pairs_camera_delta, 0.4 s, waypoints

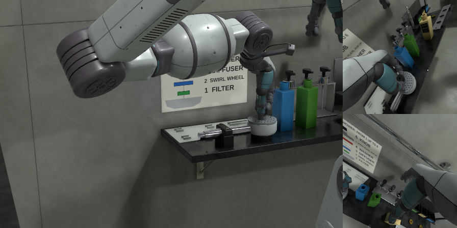R 444 -231 1638, 2 96 29, -38 -26 89, 119, tips 21 -14 152, 30 130 154, 6 130 155. L 249 -19 1567, 0 96 29, -28 28 -92, 19, tips 22 -39 152, 34 -78 154, 8 -78 154. Camera 532, -2 -96 -29

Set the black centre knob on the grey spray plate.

R: position x=+0 y=+0 z=+0 | L: position x=+0 y=+1 z=+0 rotation rx=-0.4 ry=-23.3 rz=-8.2 grip=+4 thumb thumb_x=+0 thumb_y=+3 thumb_z=+0 index index_x=+0 index_y=-3 index_z=+0 middle middle_x=+0 middle_y=-3 middle_z=+0
